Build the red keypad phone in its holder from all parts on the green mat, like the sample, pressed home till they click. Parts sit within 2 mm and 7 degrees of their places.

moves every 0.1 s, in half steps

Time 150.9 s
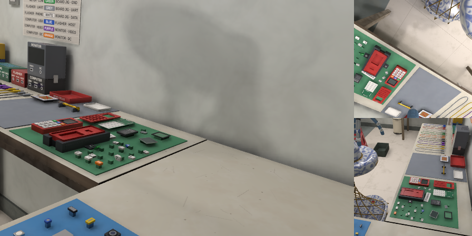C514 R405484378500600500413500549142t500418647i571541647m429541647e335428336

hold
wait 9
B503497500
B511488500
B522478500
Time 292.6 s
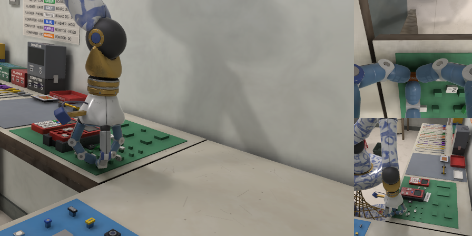C514 R468565388502600499457502590009t500488632i511506632m489506632e409446402

Rt500505497i493496496m508496495
Rt500506497i492496495
R496496506t500506496i491495494m509495494
R493488514t500507496m510494493
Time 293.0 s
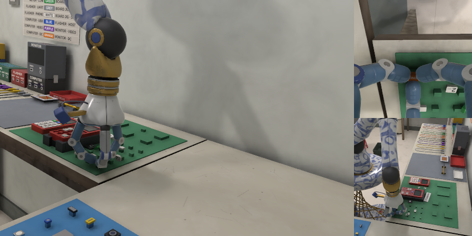C514 R468564389502600499457502590009t500488633i511506633m489506633e409446402

R484482529t500507495i490494493
R475480543t500508495i489494492m511494492
R465478561t500508494m512493491
R457474573t500509494i488493491e443486520
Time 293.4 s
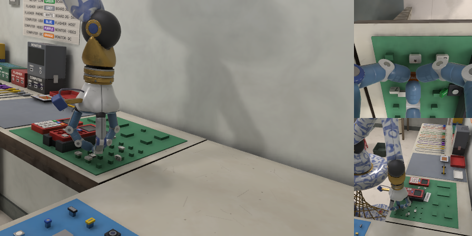C514 R462560398502600499458502591009t500488633i511506633m489506633e401443403

R453476579
R455480578
R462488564
R469492550
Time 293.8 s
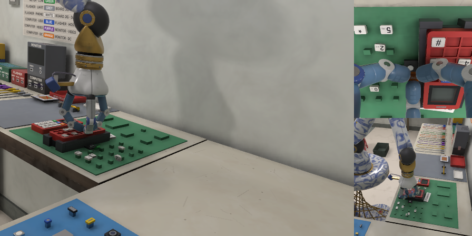C514 R453556413502600499458502591009t500488633i511506633m489506633e390441406

R482498534
R489502520
R495502509501500502500
hold
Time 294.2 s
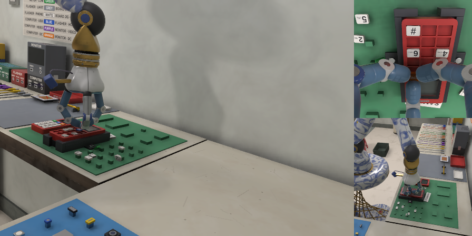C514 R450556419501600499458501591009t500488633i511506633m489506633e388441408

hold
R501506502
R501512502
R501512502
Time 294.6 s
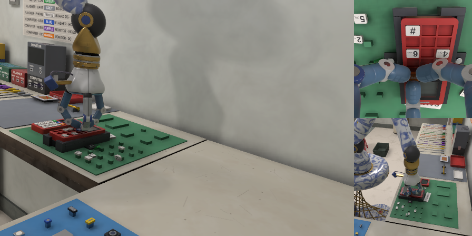C514 R450557419501600499458501591009t500488633i511506633m489506633e389442408

R500510500
R500508500
R500506500t500507495i490494493m510495493
Rt500502498i497498498m504498498
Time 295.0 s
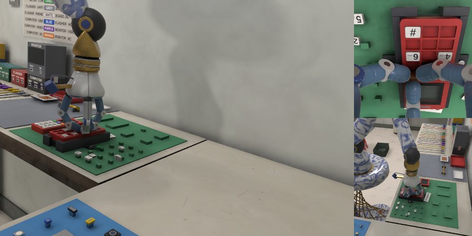C514 R450559419501600499458501591009t500488633i511506633m489506633e390442409

Rt500499500i501500500m499500500
Rt500498500i501501500m499501500
Rt500498500i502501500m498501500
hold
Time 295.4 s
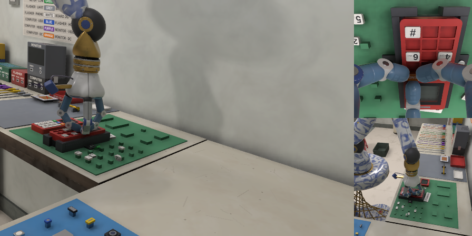C514 R450559419501600499458501591011t500486633i511506632m489507633e390442409

R500498500
R500496500i502501501
R500494500t500503500i498499501m503498500
R500494500t500505500i496498501m505497500
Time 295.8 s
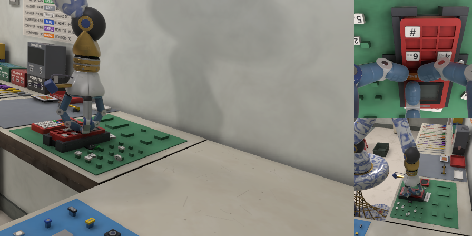C514 R450559419501600499458501591013t500486633i513507633m488507633e389442409

R500494500t500505500i495498500
Rt500505500i495497500m505497500
R500500500t500505500i495497499m505497499
Rt500505500i495497500
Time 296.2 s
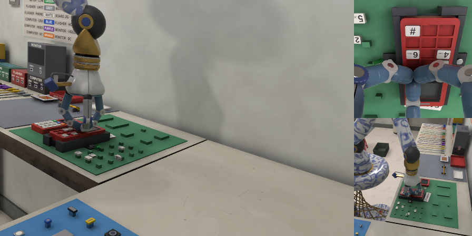C514 R450558419501600499458501591001t500492633i508504633m493504633e389442408

R500502500t500502499i497498498m503498498
R500504500t500503498i496497497m505497497
R500508500t500503497i495497496m506497496
R500508500e502508510
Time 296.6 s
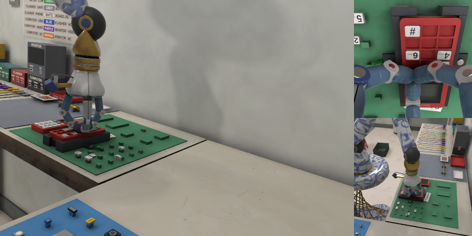C514 R450559419501600500458501591000t500492633i507504634m493504634e389442409

R500510500t500507495i491495493m510494493
R500510500t500510493i487493489m514492489
Rt500511492i486492488m515491488
hold
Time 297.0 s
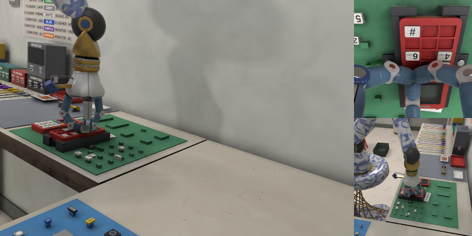C514 R450559419501600500458501591000t500494632i506504632m494503632e389443410

Ri487492490
hold
R499496498
R499488498t500509494m513492490
R501482493500502500500t500505496i492495493m508495493
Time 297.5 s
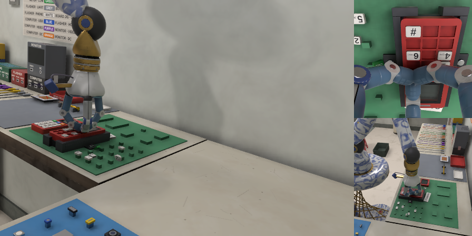C514 R450558419501600499458501591000t500494632i506503632m495503633e389442409

R504484483t500496499i502501498m498501498
R506488467t500490501i508505500m492505500
R508492453t500490501i509505500m491506500
R511498439i507504501m493504501
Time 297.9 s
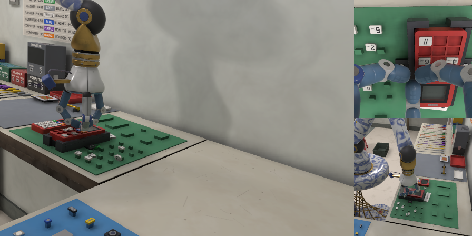C514 R451555412501600500458501591011t500486632i511507632m489507632e389440405

R511502434
R511504443
R508506453
R506506469
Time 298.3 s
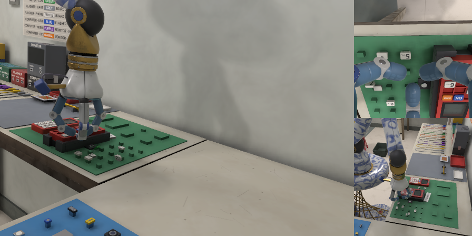C514 R454556400501600500458501591018t500483633i515508632m486508633e393438400

R503506481
R501504493499498498500
Re497502508
hold
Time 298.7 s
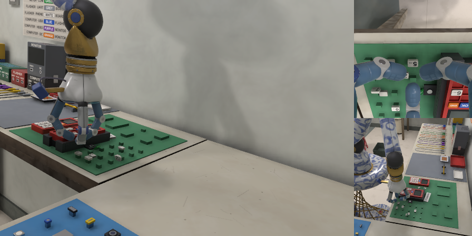C514 R454557398502600500458501591018t500483633i515508632m485508633e394439400

hold
R499512498
R499526498
R502530499
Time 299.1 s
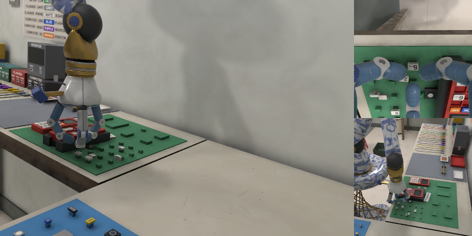C514 R454560398502600499457501590018t500483633i515508632m485508633e395440402

R501526497501500502500
R499520498
R500512500500500500500
hold
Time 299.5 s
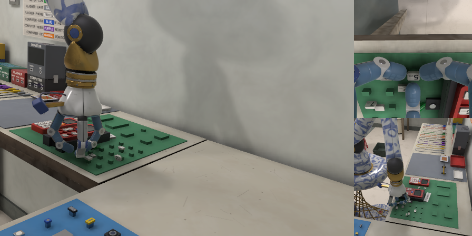C514 R454564397501600499457501590018t500483633i515508632m485508633e399442403

hold
Rt500503500i498499500m503499500
R500500500t500505500i496498500m504498500
Rt500505500m504498500
Rt500504500i496498500m504498500
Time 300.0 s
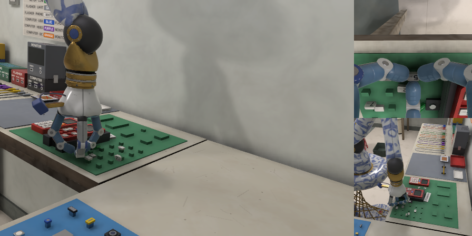C514 R454565397501600499457501590011t500487633i512507633m489507633e399442403

Rt500502499i497498498m503498498
Rt500505496i493496495m508495494
Rt500508494i489493491m512493491
Rt500509493i488493490m513493490
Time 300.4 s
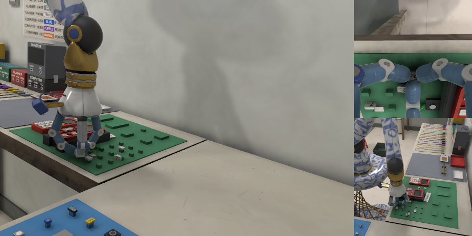C514 R454565397501600499457501590009t500488633i511506633m489506633e399442403

hold
hold
R500492500
R497484503
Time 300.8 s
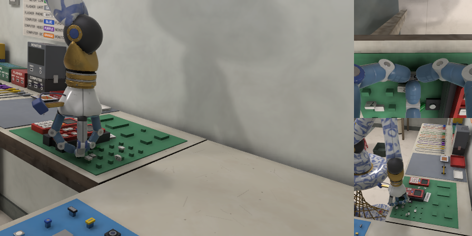C514 R454564397501600499457501591009t500488633i511506632m489506633e398442403

R492476512
R486470523
R478468535
R470468548
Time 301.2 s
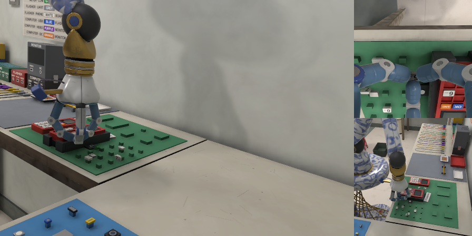C514 R451558402502600499457501590009t500488633i511506632m489506633e392439401

R466472554
R468480553e462496508
R474494546
R481506536
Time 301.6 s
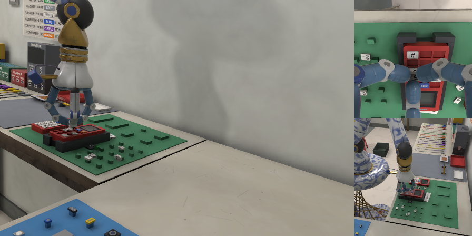C514 R444554413502600499457501590009t500488633i511506632m489506633e384437402

R489512520
R493512509
hold
hold
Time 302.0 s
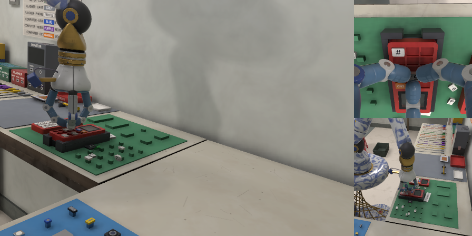C514 R443556416501600499457501591009t500488633i511506632m489506633e384438404

hold
R501508502
R503516501
R503514501
